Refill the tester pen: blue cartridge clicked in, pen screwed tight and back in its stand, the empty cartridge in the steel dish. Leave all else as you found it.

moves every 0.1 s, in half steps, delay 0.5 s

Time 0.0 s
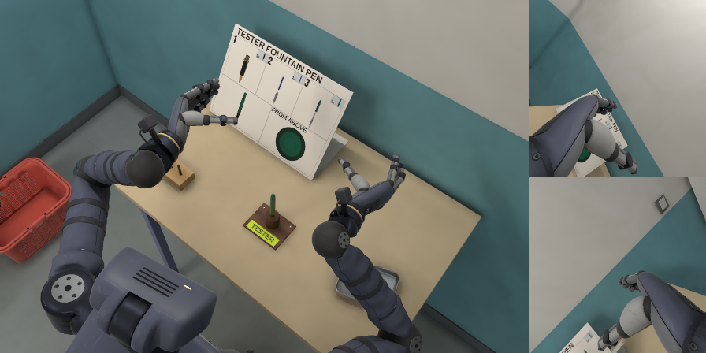C558 R557725403499519598600498501096t515488623i521606624m504606625r487607622l472604602e572776320 L478700426593505536536494407096t515512623i521394624m504394625r487393622l472396602e397754416

hold
R500498500 L500496500
R500490500e500490500 L500490500e500490500
R500480500e500480500 L500480500e498480500
R500470498e500472498 L498472498e498472500
R498464498e500464498 L498464498e500466500
R498456500e500456502 L500456500e502458500
R500450500e500452506 L500450500e504452500
R500448500e500454508 L500448500e504450500
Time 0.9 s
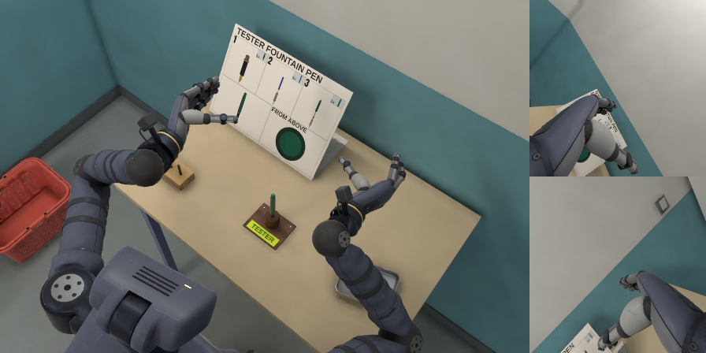C558 R557723403499519598600498501096t515488623i521606624m504606625r487607622l472604602e572775320 L478698426593505536536494407096t515512623i521394624m504394625r487393622l472396602e397753416

R500458500e500460502 L500456500e502458500
R500462500e500462498 L500462500e500462500
R500460500e500460498 L500462498e500460500
R500458500e500458500 L500458498e500458500
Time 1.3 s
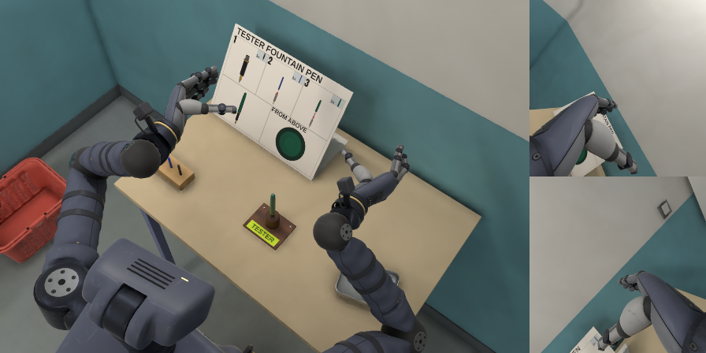C558 R557715403499519598600498501096t515488623i521606624m504606625r487607622l472604602e572767321 L478690426593505536536494407096t515512623i521394624m504394625r487393622l472396602e397745416

R500458500e500458500 L500456500e500458500
R500456500e500458500 L500456500e500458500
R500456500e500456500 L500456500e500456500
R500460498e500458498 L500460500e498458500
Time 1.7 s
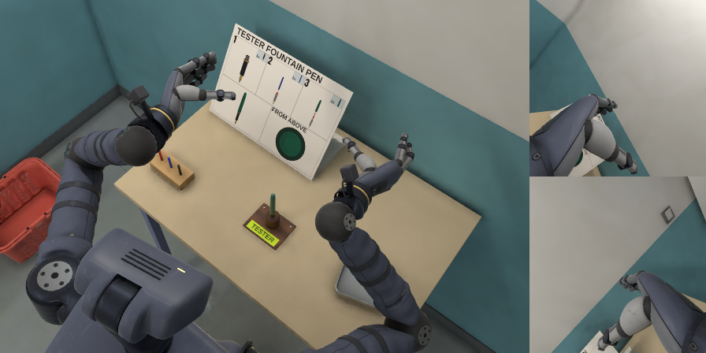C558 R557704403499519598600498501096t515488623i521606624m504606625r487607622l472604602e572755321 L478679426593505536536494407096t515512623i521394624m504394625r487393622l472396602e397733416

R500458498e500460500 L500458500e500458500
R500460500e500460500 L500460500e500460500
R500460500e500460500 L498460500e500460500
R500462500e500460500 L498462500e500462500
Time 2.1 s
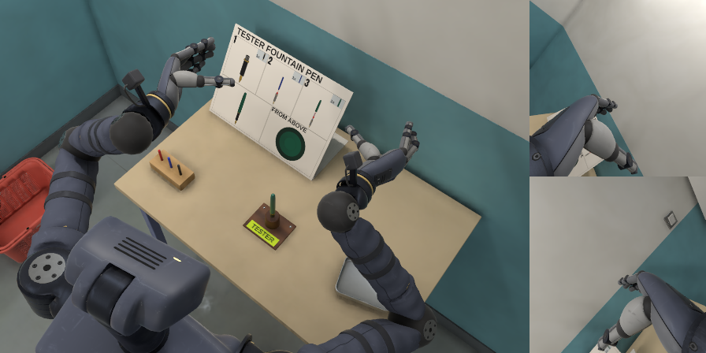C558 R557695403499519598600498501096t515488623i521606624m504606625r487607622l472604602e572748321 L478670426593505536536494407096t515512623i521394624m504394625r487393622l472396602e397726416

R498462500e500462500 L500464498e500464500
R500462500e500462500 L500462498e500462500
R500462500e500462500 L500460500e500462500
R500462500e500462500 L500462500e500462500
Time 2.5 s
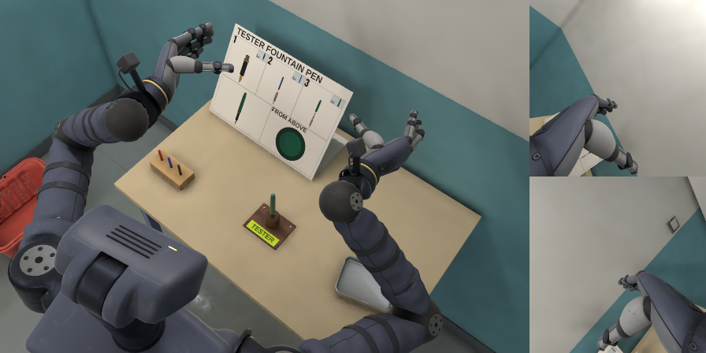C558 R557686403499520598600498501096t515488623i521606624m504606625r487607622l472604602e572739321 L478661426593506536536494407096t515512623i521394624m504394625r487393622l472396602e397717416

R500462498e500462500 L500462500e500462500
R500464498e500464498 L500464500e500464500
R500462500e500462500 L500462500e500462500
R500462500e500462500 L500462498e500462500
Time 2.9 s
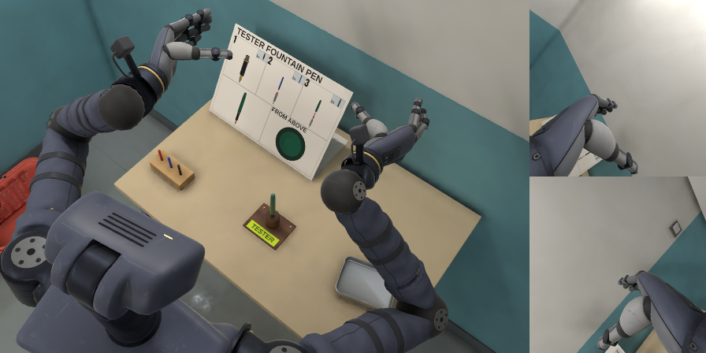C558 R557677403499520598600498501096t515488623i521606624m504606625r487607622l472604602e572728321 L478652426593505536536494407096t515512623i521394624m504394625r487393622l472396602e397706416

R498464500e500464500 L500464500e498464500
R498470500e498468496 L500470500e496470500
R500480500e500476492 L498480500e494478498
L498490500
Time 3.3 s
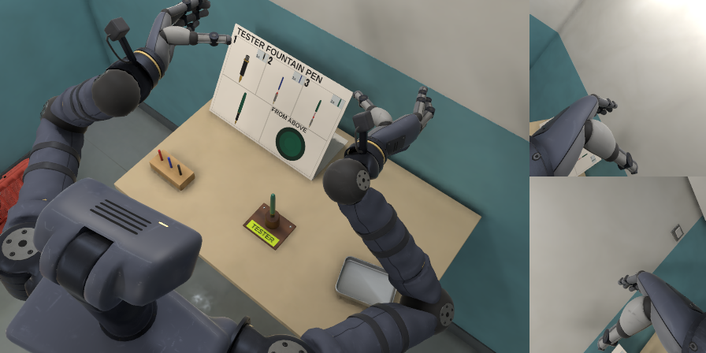C558 R557668403500519598600498501096t515488623i521606624m504606625r487607622l472604602e573720321 L478644426593505536536494407096t515512623i521394624m504394625r487393622l472396602e397698416

R500498500 L500498500
hold
hold
hold
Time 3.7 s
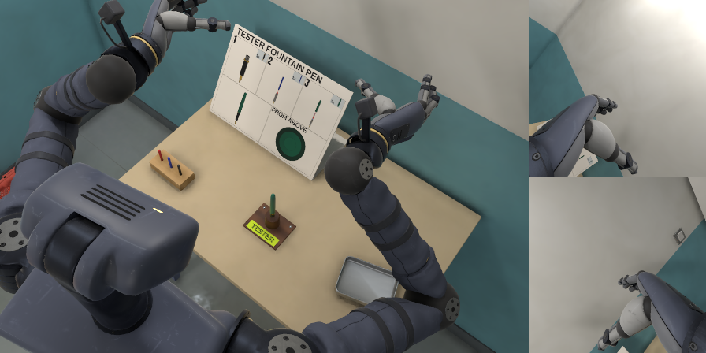C558 R557662403500519598600498501096t515488623i521606624m504606625r487607622l472604602e572713320 L478637426593505536536494407096t515512623i521394624m504394625r487393622l472396602e397691416

hold
B505500497
B515500491
B524500486
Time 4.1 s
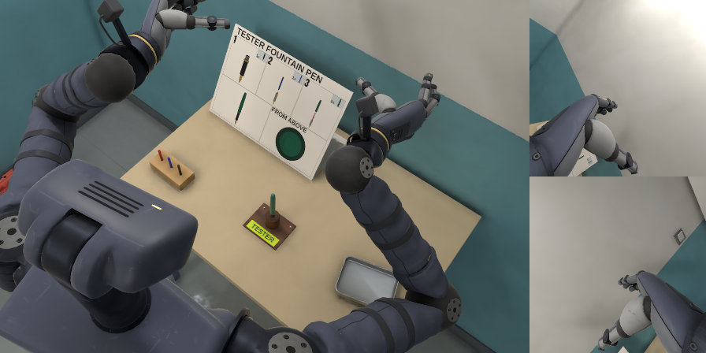C558 R557662403500520598600498501096t515488623i521606624m504606625r487607622l472604602e573713320 L478637426593505536536494407096t515512623i521394624m504394625r487393622l472396602e397691416

B523500487
B513500492
hold
hold
hold
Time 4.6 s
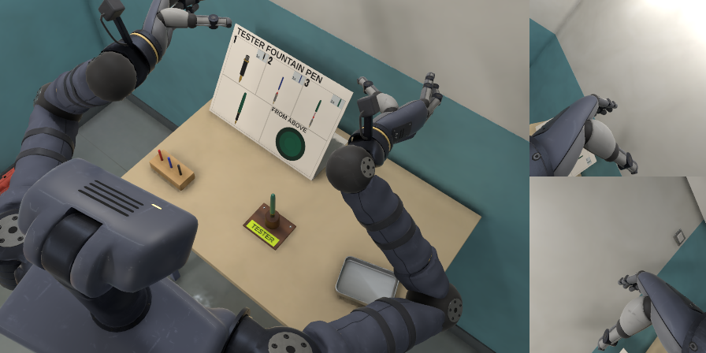C558 R559661403501519598600498500096t515488623i521606624m504606625r487607622l472604602e574713321 L480636426594505535535495407096t515512623i521394624m504394625r487393622l472396602e399691419

hold
hold
hold
hold
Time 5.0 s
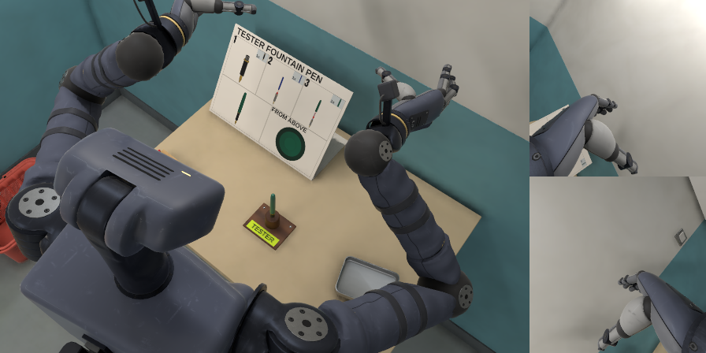C558 R567663410503520598600499497096t515488623i521606624m504606625r487607622l472604602e578713324 L489638435594506532533494406096t515512623i521394624m504394625r487393622l472396602e405691426

hold
hold
hold
Li499500500m500505500r500501500
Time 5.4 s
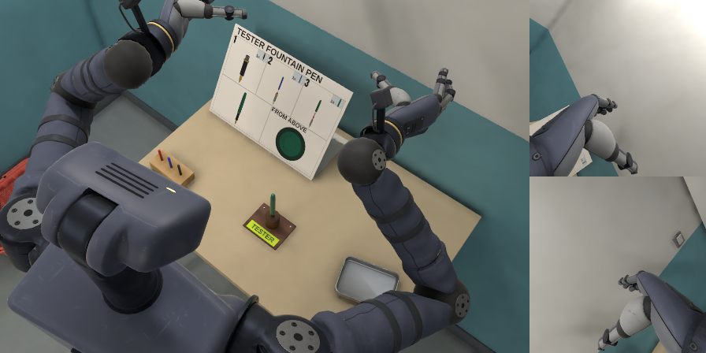C558 R565662407503519598600498497096t515488623i521606624m504606625r487607622l472604602e577713324 L487637432594505533533494406096t515512623i521394624m504394625r487393622l472396602e405691425

Li497500500m500529496r500518501l500505503
Li495500500m501553477r501547490l503533506
Li495500500m502553460r502563461l507560489
Lm502532455r502545450l507558460
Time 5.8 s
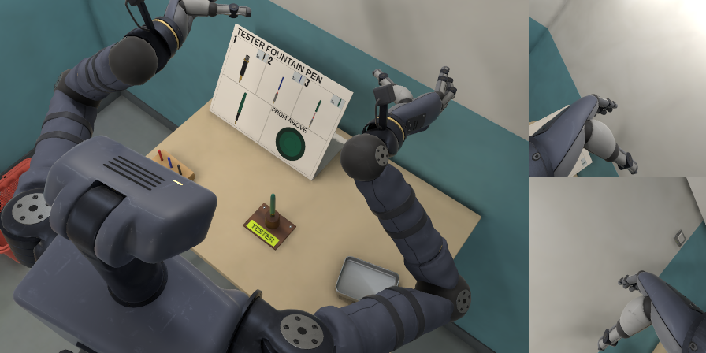C558 R565662407503519598600498497096t515488623i521606624m504606625r487607622l472604602e577713324 L487637432594505533533494406096t515512623i521394624m504394625r487393622l472396602e405691425

Lr501518457l502530454
R500500500 L500500500m500501489r501502480l501506472
Lm500500497l500499489
Lr500500498l501500496
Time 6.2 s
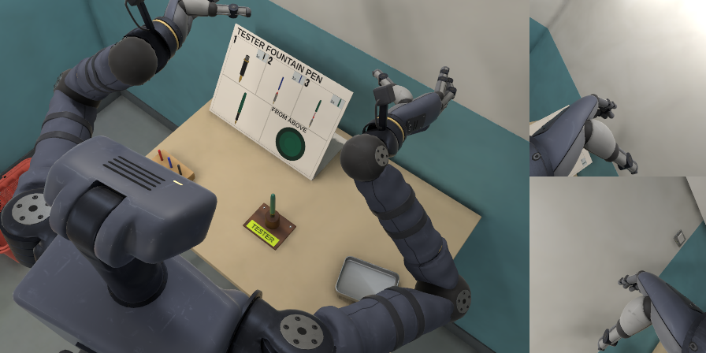C558 R565662408503520598600498497096t515488623i521606624m504606625r487607622l472604602e577713324 L487637433594506533533494406081t515512623i517395624m505437613r488428618l474417609e405691425

Rr500499500 Ll500499497
Ri501500500m501500500r500482501l500495503 Lr500500499l501499499
Ri502500500r501452490l503467506
Rm502500500r502437461l507440489
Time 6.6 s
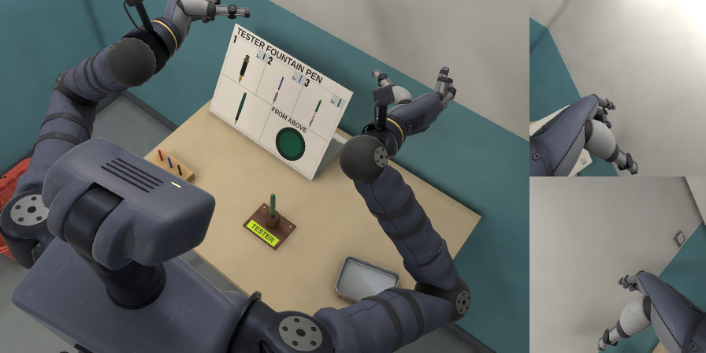C558 R565662407503519598600498497096t515488623i521606624m504606625r487607622l472604602e577713324 L487637432594505533533494406072t515512623i515395624m506456576r490460568l478461564e405691425

Ri502500500r502456449l507442460 Ll500500499
Rr501482461l502470454
Rr501498480l500494469
Rl501502489
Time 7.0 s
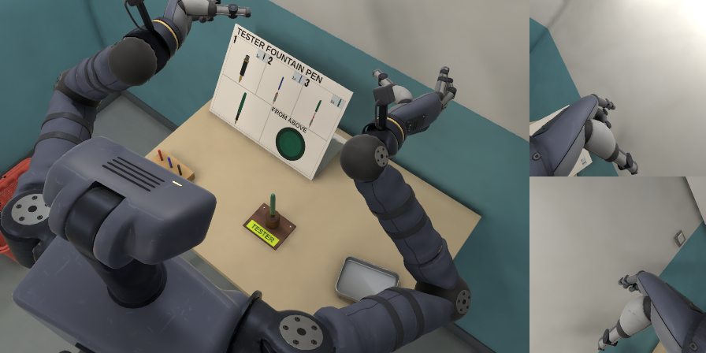C558 R565662407503519598600498497096t515488623i522605624m504606625r488595623l472601604e577713324 L487637433594505533533494406072t515512623i515395624m506456575r490460567l479461560e405691425

R498502500t500503501i500494501m500497500r500500495l501501496 L500502498t500497501i500508502
R490516499498498500500t500511501i500485501m500488500 L500520496500498502500t500489502i500517502
R480534501494494500500t500511501i500486501m500488500l500500499 L502544494500498504500t500489501i500516501
R470556502490490501500t500512500i500489500m500488500 L505568490500496506500t500487500i500511500
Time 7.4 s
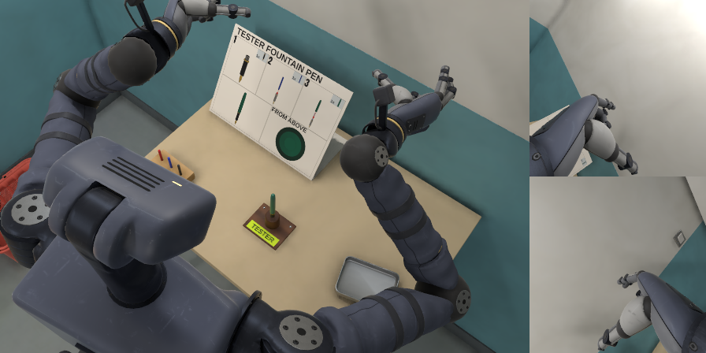C558 R565662407503520598600498497096t515488623i524605624m506606625r489540574l478537571e577713324 L487637433594505533533494406072t515512623i515395624m506456575r490460566l479461560e405691425

R460570502488488501500t500511500i500489500m500488500e493532476 L507586488500496508500t500490500i500510500e488542493
R454580501486486499500t500513500i500489500m500488500e494532472 L509596486499496510500t500489500i500512500e483546489
R454584501484484499500t500514500i500489500m500488500e492532473 L509602486497494510500t500487500i500511500e483550487
R452586501482484499500t500512500i500488500m500488500e491532477 L509604486498494508500i500512500e485552485
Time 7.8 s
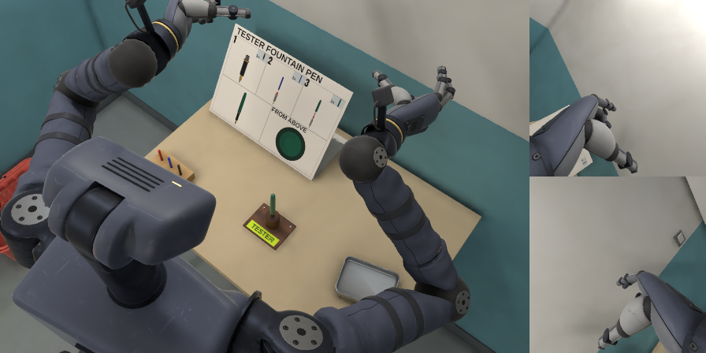C558 R564664407502521598600498498087t515495625i524594626m506599625r490540566l479539560e577715323 L487640432594506533534495406059t515506625i515407626m506456575r490460566l479461559e405694425

R452586501480484497500t500510500i500488500m500488500e489528481 L509602488499496510500t500490500i500505500e483552481
R452586501478484497500t500509500i500494500m500488500e489524485 L509602488497498510500t500491500i500506500e483550479
R450586503476486497500t500509500i500495500m500495500e488520491 L509604488497498510500t500490500i500504500e483548477
R450584503472486494500t500503500m500496500 L509604486497498510500t501495499i501510498m500500499r500500499e483548475
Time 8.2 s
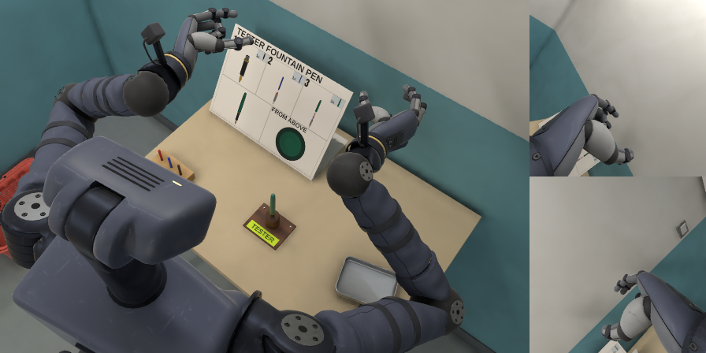C558 R554681408493530595600498508058t515509624i524581626m506584625r490540566l478539559e575722318 L489660430592512536537496407038t515492625i515421626m506456575r490460566l479461559e401704423

R452582503470484494500t500504500m500498500 L509602486498498508500t500499500i500502500r500500499e483546475
R454580503470484492500t500505499i499496499m500495499 L507602486498498508500t500494499i500507499e482546471
R456576505471486490500t500502500i500499500m500499500 L507602486497500510500t501482495i502516495m500500497r500499498l500500498e482560459
R458572506469488490500 L507602484497502510500t500498500i500501500m500500501r500500501l501500500
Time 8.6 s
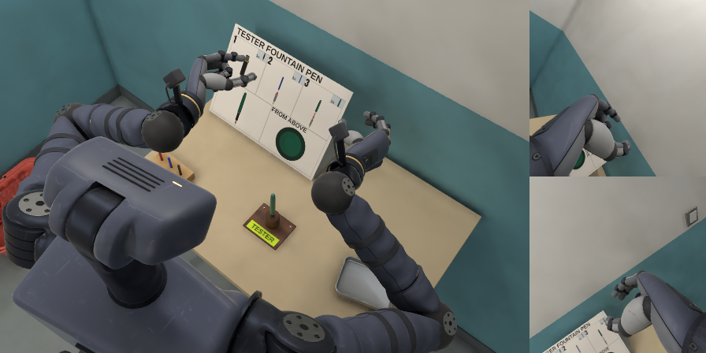C558 R543700408483544588598499520032t515522624i524569626m506569626r490540566l478539559e573728315 L490683427590519539540497408022t515479625i515430626m506456575r490460566l479461559e397715418

R458570504467488490500i500502500 L505604482498502508500i499492501m500500501r500500501l500500501
R458566504469488488500i500501500 L503602484498502508500e478534467
R460564506469488486500 L505602482498502508500i499494501e482526473
R462562506469488486500 L505602480498504508500e484524473
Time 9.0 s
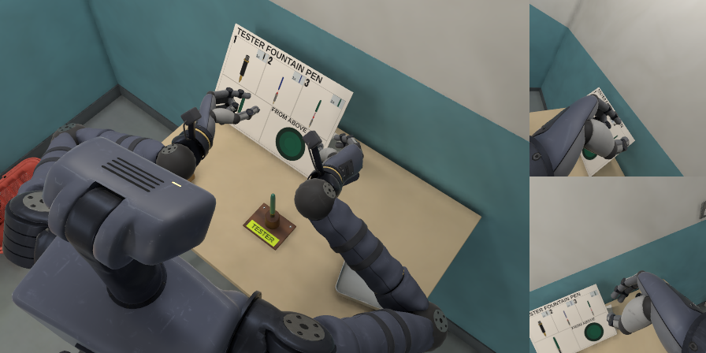C558 R534717408477561576595499530024t515527624i524566626m506566625r490540566l478539559e570730316 L492703425588525540541499409015t515475624i516435625m506456574r490460566l479461559e395723413

R464560506469490486500 L503602478496506508500e482532463
R464558504469490486500 L501602478496506508500e481538453
R464556504469490484500 L501600478498506508500
R464556506471490484500 L501600478497506510500e487532451
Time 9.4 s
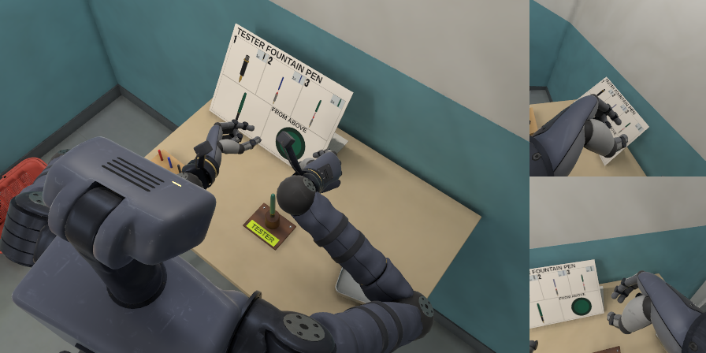C558 R523735408477581554592499540024t515527625i524566625m506566625r490540566l478539559e564732324 L493729421587532538540500408013t515473624i515434625m506456574r490460566l478461560e389735403

R464556506471490484500 L503602476497508510500e489532451
R466552504473490484500 L503602476498508508500e489532449
R470548504475490485500 L501600478498508508500e493534446
R476540505479492487500 L501594480498508508500e495530448
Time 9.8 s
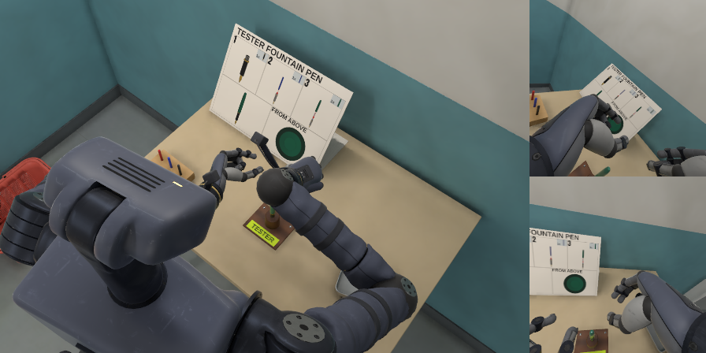C558 R516749408483593532588499548024t515527625i524566626m506566625r490540566l478539559e558733333 L494752416586538534536500407014t515473624i515433625m506456574r490460566l478461560e385742394

R480530503485496489500 L503588482498508508500e501524454
R490516501492498494500 L503574486498506506500e504520460
R498506500 L503556490498504506500e506514472
L500532494
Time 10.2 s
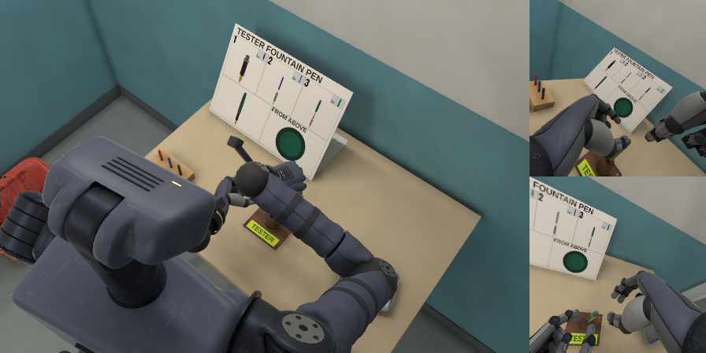C558 R508761409494599510584500554024t515527625i524566626m506566625r490540566l478539559e549733341 L495774411585544528531500405014t515473624i515433625m506456574r490460566l478461560e384750383

hold
hold
hold
hold
